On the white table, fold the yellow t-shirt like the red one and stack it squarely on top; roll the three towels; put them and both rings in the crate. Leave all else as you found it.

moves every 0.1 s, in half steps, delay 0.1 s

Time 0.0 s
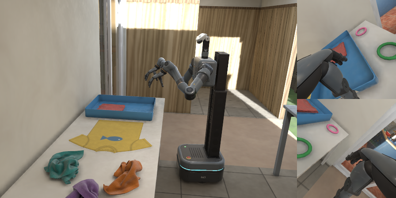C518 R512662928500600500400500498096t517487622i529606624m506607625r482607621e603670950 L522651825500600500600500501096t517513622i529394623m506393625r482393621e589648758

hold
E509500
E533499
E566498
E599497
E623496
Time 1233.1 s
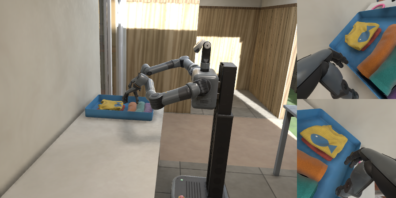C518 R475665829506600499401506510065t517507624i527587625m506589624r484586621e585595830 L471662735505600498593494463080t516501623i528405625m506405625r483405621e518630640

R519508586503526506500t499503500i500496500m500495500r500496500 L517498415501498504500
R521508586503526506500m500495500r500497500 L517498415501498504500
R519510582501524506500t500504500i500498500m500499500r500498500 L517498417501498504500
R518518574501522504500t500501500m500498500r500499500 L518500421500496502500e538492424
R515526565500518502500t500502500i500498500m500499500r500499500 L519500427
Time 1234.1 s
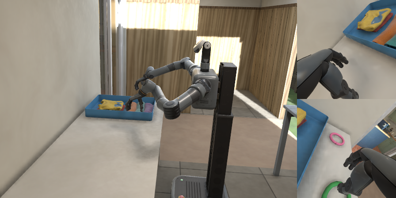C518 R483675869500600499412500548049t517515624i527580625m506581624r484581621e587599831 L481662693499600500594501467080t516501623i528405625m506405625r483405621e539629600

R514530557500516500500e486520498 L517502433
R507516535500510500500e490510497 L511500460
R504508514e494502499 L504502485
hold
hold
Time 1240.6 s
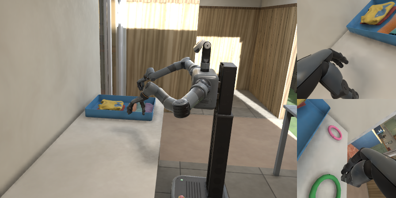C518 R487674869508597522410498543000t517540624i524553625m506553625r487552621e589598832 L484663679500600500595500468080t516501623i528405625m506405625r483405621e549622590

R500502502t501511496m500497498
Rt501502499i500497499m500499500
Rt501502500
Rt501502499
Rt500499500i500504501m500501500
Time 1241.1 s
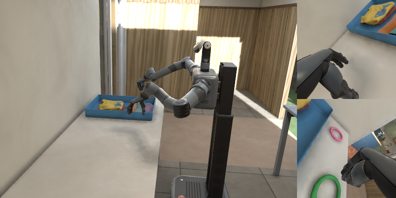C518 R487674868508597523409497542000t516541623i524552625m506551624r487552621e590598832 L484663680500600500595500468080t516501623i528405625m506405625r483405621e549622590

Rt499480503i502527503m500511502r499507502
Rt497459502i506557496m500546502r498527503
Rt501438491i507568483m500563493r495557495
Rt502447486i505547482m500560483r494566483
Rt503466485i502521488r495547483
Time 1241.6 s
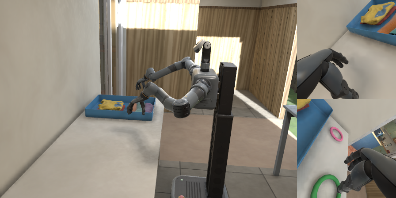C518 R487674868508597523409497542080t515502625i529605622m506592627r484580624e590598832 L484663679500600500595500468080t516501623i528405625m506405625r483405621e549622590

Rt501482488i501508493
Ri501505495m500508494r499508494
Rt500494495r499505496
Rt500499499i500501500m500501500r500501499
R506508503496502503500t500502501i500499501m500499501
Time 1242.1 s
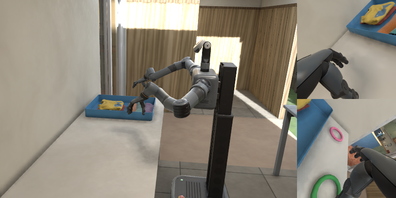C518 R487674868508597523409497542096t517464608i532629607m506630608r480629605e590598832 L484663679500600500595500468080t516501623i528405625m506405625r483405621e549622590

R515522510491508505500t499506504i500496503m500497502r500497503
R520534515487510506500t499500500i500499501m500499500
R520536517485512506500t500503502i500496502m500498501r500496504
R522536515485512506500t500502502i500498502m500498502r500497502
R522534513485512508500t500502501i500499501m500501500r500496503
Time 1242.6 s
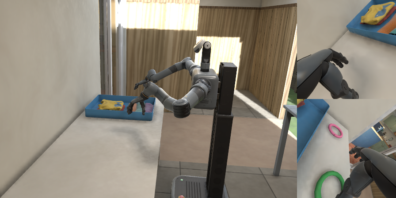C518 R490680871505599514412498548096t517467609i531627609m506628609r480627608e591599832 L484662679500600500595500468080t516501623i528405625m506405625r483405621e549622590

R522534515485510508500t500505503i500498502m500500501r500497502
R520534515485510508500t500502503i500496503m500496504
R516528512489508506500t500502503i499496503
Rt500500502i500501500m500499500
Rt500505503i500498501m500499499
